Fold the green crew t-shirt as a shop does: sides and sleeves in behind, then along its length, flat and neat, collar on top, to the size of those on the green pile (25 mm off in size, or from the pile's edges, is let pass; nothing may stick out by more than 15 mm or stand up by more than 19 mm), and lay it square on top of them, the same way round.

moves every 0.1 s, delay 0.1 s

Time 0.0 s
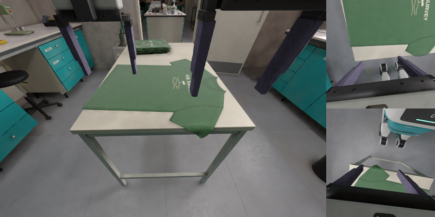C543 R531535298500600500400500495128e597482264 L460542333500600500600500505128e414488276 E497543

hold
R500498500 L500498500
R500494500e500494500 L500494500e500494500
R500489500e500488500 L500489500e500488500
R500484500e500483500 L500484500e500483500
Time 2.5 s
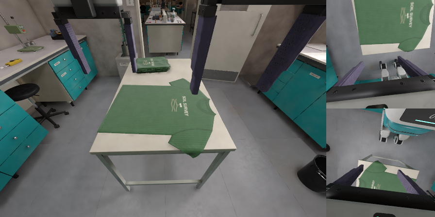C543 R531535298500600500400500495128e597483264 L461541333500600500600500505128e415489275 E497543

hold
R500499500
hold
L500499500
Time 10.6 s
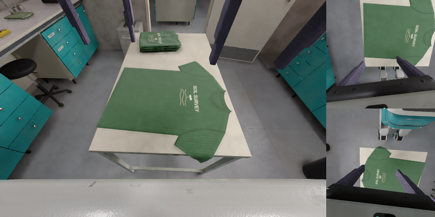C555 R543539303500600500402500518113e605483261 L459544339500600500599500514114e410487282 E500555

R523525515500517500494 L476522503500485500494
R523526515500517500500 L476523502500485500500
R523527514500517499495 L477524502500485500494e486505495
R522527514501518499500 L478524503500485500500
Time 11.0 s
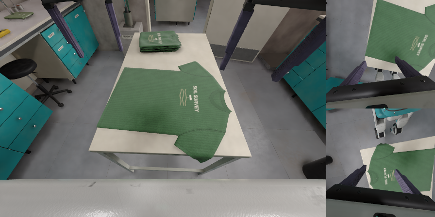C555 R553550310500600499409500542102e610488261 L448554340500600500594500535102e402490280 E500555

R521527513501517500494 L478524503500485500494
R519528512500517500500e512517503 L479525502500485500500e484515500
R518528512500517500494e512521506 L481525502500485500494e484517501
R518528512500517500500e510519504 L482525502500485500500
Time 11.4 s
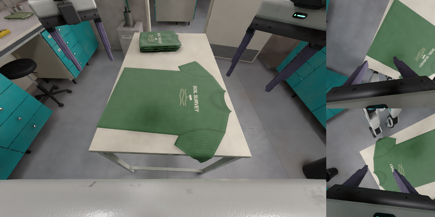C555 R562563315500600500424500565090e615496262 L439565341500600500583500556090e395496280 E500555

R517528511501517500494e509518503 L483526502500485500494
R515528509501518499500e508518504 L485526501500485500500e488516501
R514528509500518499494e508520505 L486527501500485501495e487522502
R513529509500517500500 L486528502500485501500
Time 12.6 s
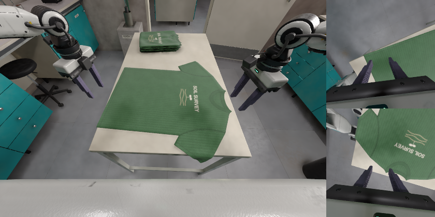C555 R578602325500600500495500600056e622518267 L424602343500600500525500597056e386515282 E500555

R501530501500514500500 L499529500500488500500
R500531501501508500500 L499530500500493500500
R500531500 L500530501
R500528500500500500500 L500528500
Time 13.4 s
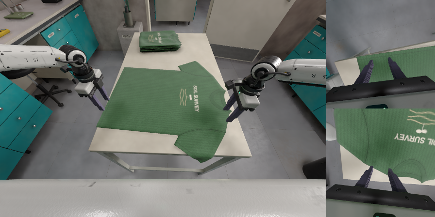C555 R578626325500600500512500599056e620528272 L423626343500600499511501599056e388527286 E500555

R500508500 L500509500
R500504500 L500505500
hold
hold
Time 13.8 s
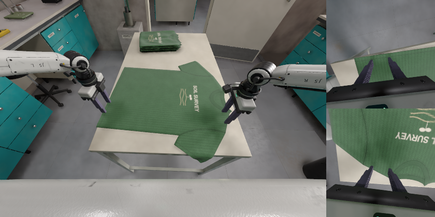C555 R578629325500600500512500599056e620529272 L423629343500600500512500599056e388528286 E500555

hold
R500502500 L500502500
R500505500 L500506500
R499507501 L500510500
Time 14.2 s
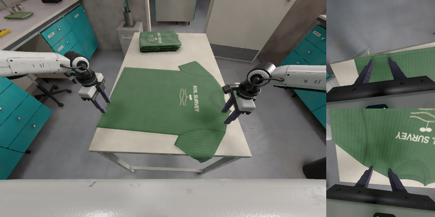C555 R578630325500600500512500599056e620529273 L423630343500600500511500599056e388529286 E500555

R498507501 L500512500
R498506500 L500513501501500500500
R498506500 L500511500
R498506500 L500508499
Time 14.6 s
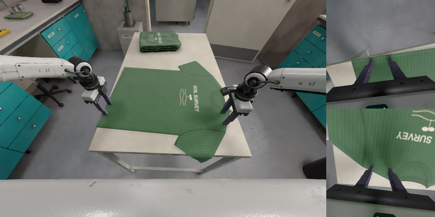C555 R577633325500600500512500599056e619530274 L423635344500600500512500599056e389531287 E500555

R499505500
L500504499
R500501501
R500501501 L500503499
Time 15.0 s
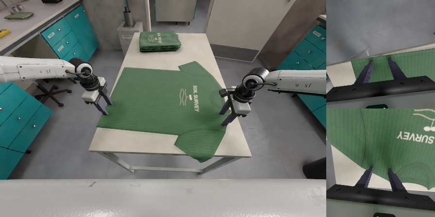C555 R577635325500600500512500599056e618531274 L423635344500600500512500599056e389531287 E500555

R500502500
R500503500 L500502499
R500503500
R500503500
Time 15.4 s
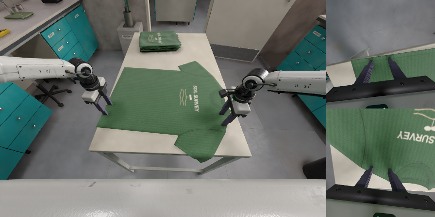C555 R577635326500600500512500599056e618531275 L423635344500600501512499599056e389531287 E500555

L500503500
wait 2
R500503500500500500491 L500503499500500500492
R500502500
hold
L500502499
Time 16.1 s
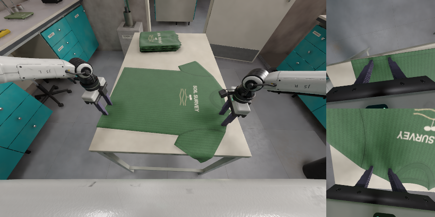C555 R577635326500600501512499599052e618531275 L423635344500600501512499599056e389531287 E500555

R500503500500500500503
hold
R500503499499500500496 L500503500500500500495
hold
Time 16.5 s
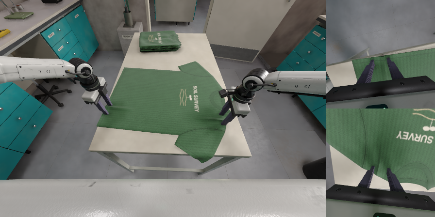C555 R577635326500600500512500599047e618532275 L423635344500600501512499599043e389531287 E500555

hold
R500503500500500500500
hold
R501503499 L499502500
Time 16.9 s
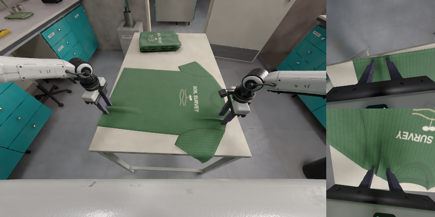C555 R577635326500600501512499599043e618532275 L423635344500600501512499599043e389531288 E500555

R501503499500500500492 L499502500500500499493
hold
R501504499499500500503
L500503500
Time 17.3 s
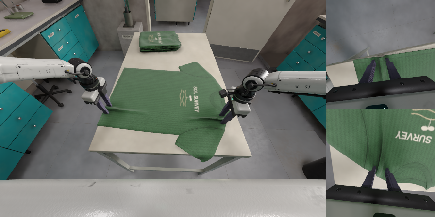C555 R577635326499600501512499599036e619532274 L423635344501600501512499599036e389531287 E500555

R501503499
hold
R500504499500500499495 L500503500499500500494
R500504499500500499490
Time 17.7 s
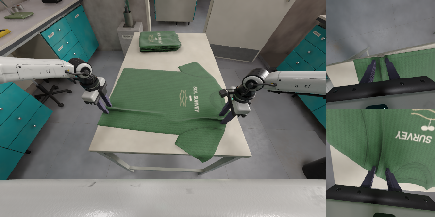C555 R577635326500600501512499599039e619532275 L423635344500600500512500599030e389532287 E500555

R501504499499500500490 L499503499500500500500
R501504499499500500490
hold
R500503499500500500503
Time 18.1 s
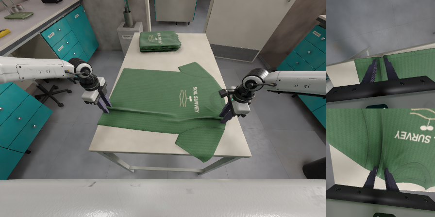C555 R577635326500600501512499599029e618532275 L423635344500600501512499599030e389531287 E500555

R501504499500500500496 L500504500500500500494
R501504499
L499503499
R501504499499500499492
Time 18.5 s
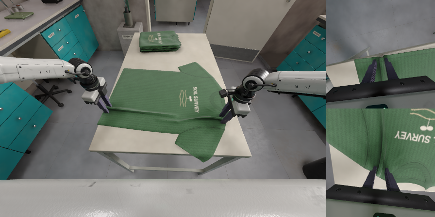C555 R577635326499600501512499599026e619532274 L423635344500600501512499599030e389532287 E500555

hold
R501503499
R501503499499500500495 L500503500499500500494
hold
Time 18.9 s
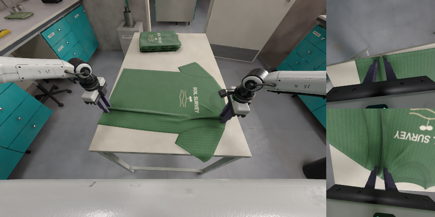C555 R577635326500600501512499599019e618532275 L423635344500600501512499599019e389531287 E500555

R501504499
hold
R501504499500500500493 L500503500500500500493
hold
hold
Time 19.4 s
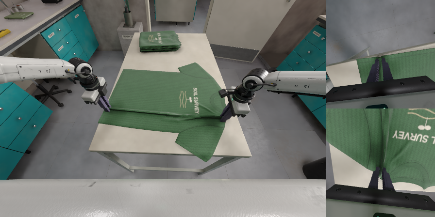C555 R577635326499600501512499599012e619532274 L423635344500600500512500599012e389532287 E500555

hold
R501504499499500499494 L499502499500500500494
R501504499499500499494 L499503499500500500494
hold
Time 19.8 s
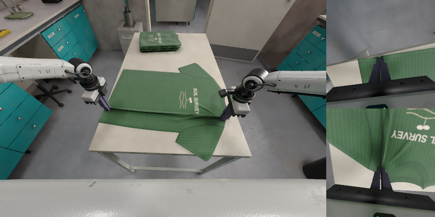C555 R577635326500600501512499599005e618532275 L423635344501600501512499599004e389531287 E500555

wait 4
R501503499
hold
hold
hold
R501504499
hold
hold
hold
R501503498
L499504499
R501504499
L499503499
hold
R501503499
hold
hold
hold
R501504499
hold
hold
hold
R501503499
L499504499
hold
L499503499
R501504499
hold
hold
hold
R501503499
hold
hold
R501504499
hold
hold
R501503499
L499504499
hold
R501504499 L499503499
hold
hold
R501503499
hold
hold
R501504499
hold
hold
R501503499
hold
hold
R501501499 L499502500
R501499500 L499499500
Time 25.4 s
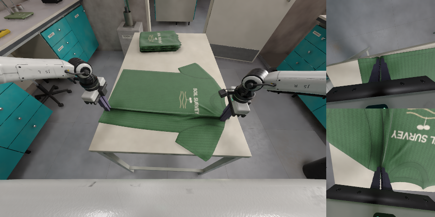C555 R577635326500600501512499599005e618532274 L423635344500600501512499599004e389531287 E500555

R501495502500499500500 L499495500
R501490504 L500491501500499500500
R500487505 L500486502501499500500
R501485506501500500500 L500484503
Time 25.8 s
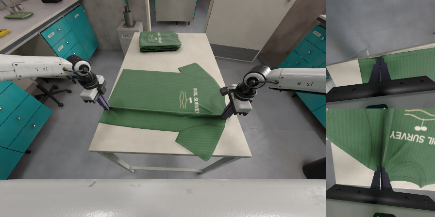C555 R577631327500600501511499599005e619530274 L423631344500600501511499599004e388530286 E500555

R501482507501499500500 L500481504501499500500
R501479508501499500500 L500479504
R501478509501499500500 L499479505501499500500
R501478509501499500500 L499479506
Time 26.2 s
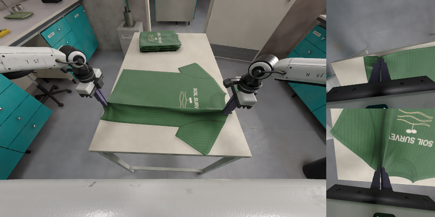C555 R578622330500600502510498600005e619527273 L423623346501600503510497599004e387526285 E500555

R501478510e498489501 L500478506501499501500
R501479510501499499500 L500478506
R501479511 L500478506501499500500
R501479511501499500500 L500479507
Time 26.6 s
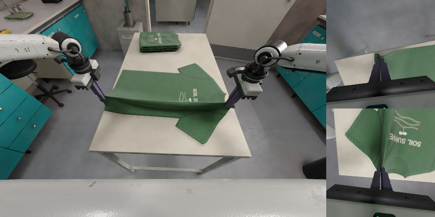C555 R578613335500600504508496600005e619524273 L423613349500600504509496600004e387522284 E500555

R501478512502499500500 L500479508501499500500
R501479512 L500478508502499500500
R501479513502500500500 L500478509503499500500e502488499
R501479513503499500500 L499479509
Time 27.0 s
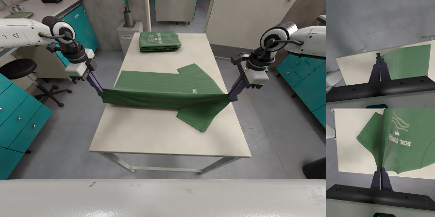C555 R579604340500600506507494600005e618521274 L423603352500600507507493599004e387518284 E500555

R501479514 L500479510502499500500
R501480514502499499500 L500480511502499500500
R500480515503500499500 L500480511502500500500
R501479515503500500500 L501480511502500500500
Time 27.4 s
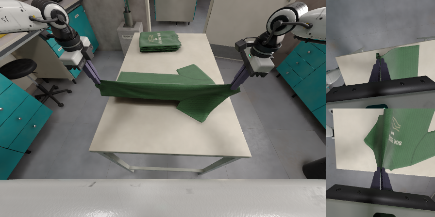C555 R579594347501599511507489599005e616518275 L423594357501600510506490599004e389515284 E500555

R501479515502499500500 L501479513503499500500
R501480516502499500500 L501479513
R501481516502500500500 L500481513502499501500
R501481516502500499500e491491505 L500482513503499501500
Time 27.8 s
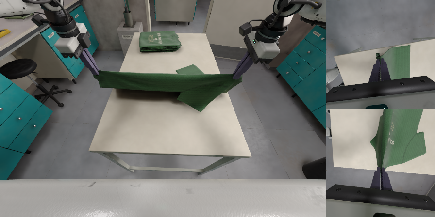C555 R579585354500599513506487599005e613516278 L424585363500599513505487599004e392512286 E500555

R501483514502499499500e492491504 L501483512
R500485512502499500500 L501485511502500500500
R501488511502500500500 L500488509
R501491509 L500491507501500500500
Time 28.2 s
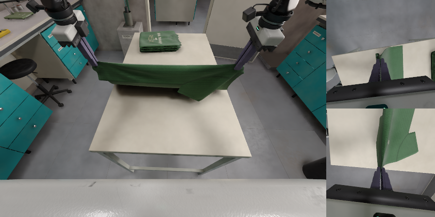C555 R580579359501599516505484599005e609513280 L424579367500599516505484599004e395511287 E500555

R500493506501500500500 L500493505
R500495504 L500495504
hold
hold
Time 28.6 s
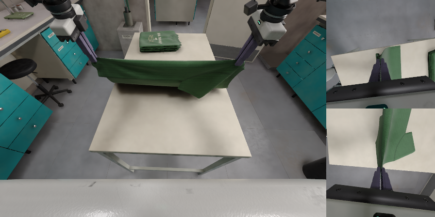C555 R580576361500599517505483598005e608512281 L424576369500599516505484599004e396510288 E500555

hold
R500500500
hold
hold
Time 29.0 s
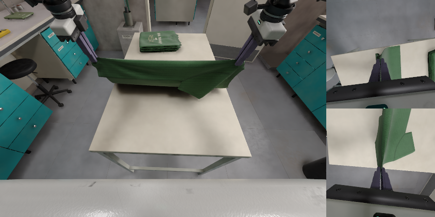C555 R580576361500599517505483598005e608512281 L424576369500599516505484599004e396510288 E500555

hold
hold
hold
hold
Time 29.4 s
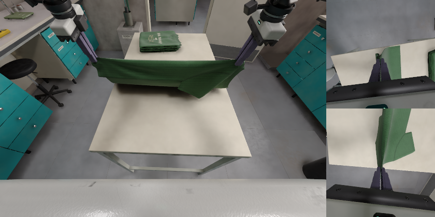C555 R580576361500599517505483598005e608512281 L424577369500599516505484599004e396510288 E500555

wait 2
R500503503 L500503502501500500500
R500506506501500500500 L500506505
R500509507502500499500 L500509507502500499500
R500511506502500499500 L500510506
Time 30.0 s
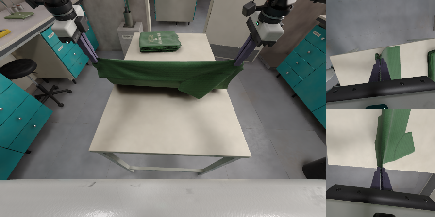C555 R580578363501598518505482598005e607513282 L424578371501598518505482598004e396512289 E500555

R500510500502500500500 L500510500502500500500
R500507494502500500500 L500508494502500500500
R500505486502500500500 L499505486502499500500
R500504480502500500500 L499504479502500500500e482495484
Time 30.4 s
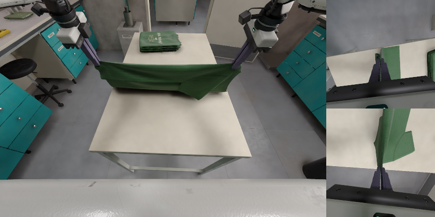C555 R579582362501598520504480598005e611514279 L424582370501598520505480598004e392512286 E500555

R500505477502500500500 L500505477502500500500
R500506478 L500505478
R500506481501500500500 L499507481501500500500
R500508483501500500500 L499508483501500500500
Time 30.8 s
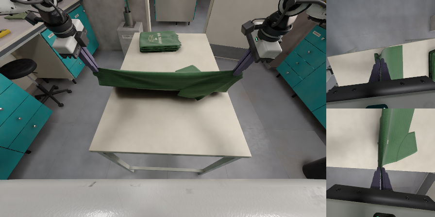C555 R579585353501597523504477597005e618515272 L424585360501597523504477597004e385512279 E500555

R500510484501500500500 L500510484501500500500
R500511485501500500500e509503489 L500511485501500500500
R500512485501500500500e508501489 L499513485501500500500
R500513486501500500500 L499513486502500499500
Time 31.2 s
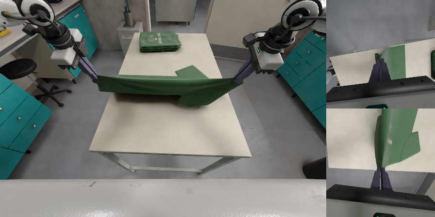C555 R579589346501597525504475597005e622517267 L424589353501597525504475597004e380513274 E500555

R500514486502500500500 L500514486
R500515486 L500515486501500500500
R500515487501500500500 L500515487501500500500
R500515487501500500500 L500515487502500500500
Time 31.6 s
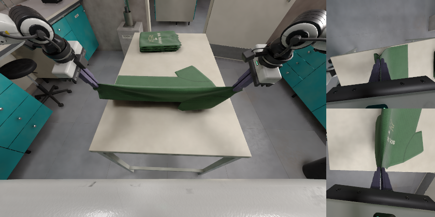C555 R579595340502596528504472596005e624519263 L424595348501596528504472596004e377515271 E500555

R500516486502500500500 L500516486
R500515486502500500500 L500516486501500500500
R500515486 L500515487502500500500
R500515487501500500500 L499515487e492511491
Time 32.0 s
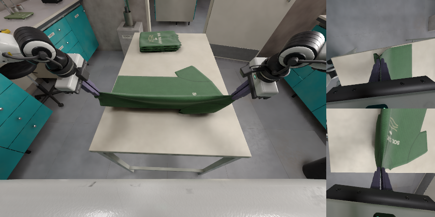C555 R579603334502595530504470595005e628523259 L423603341501595530504470595004e373519267 E500555

R500514486502500500500 L499514486501500500500
R499513486 L499513486502500500500
R500513485501500500500 L500512486
R500512485502500500500 L500512485501500500500
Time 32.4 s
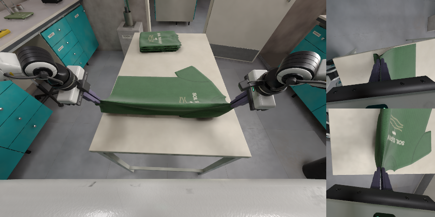C555 R579609327502595532504468595005e630526254 L423609335502594533504467594004e370524263 E500555

R500511485502500500500 L500511484501500500500
R500509484 L500509484502500500500
R500508483501500500500 L500508483e492512486
R500507482502500500500 L499507482501500500500
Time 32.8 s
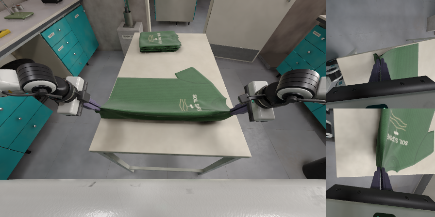C555 R578614320502594535504465594005e632529249 L423614328502594535504465593004e367528258 E500555

R500506481502500500500 L499506482502500500500
R500506481502500500500 L500506482502500500500
R500508482 L500508482
R500509483501500500500 L499509483501500500500
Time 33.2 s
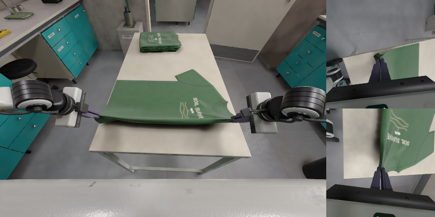C555 R578617312502593538504462593005e634533242 L423617320502593538504462593004e364531251 E500555

R500509484 L499510484
R500510484501500500500 L500510484501500500500
R500511485e501507488 L500511484501500500500
R500512485501500500500e501507490 L500512485501500500500
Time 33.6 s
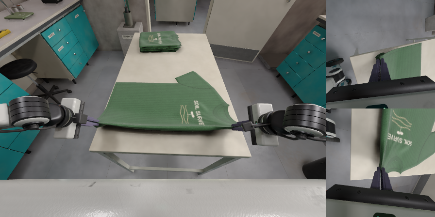C555 R578621305502592539504461592005e635535237 L423621312502592539505461592004e362534246 E500555

R500512485e500504491 L500513485501500500500
R499513485501500500500e500503492 L500513486502500500500
R500514486501500500500e500504493 L499514486e499507489
R500514487501500499500e500503495 L500514486501500499500
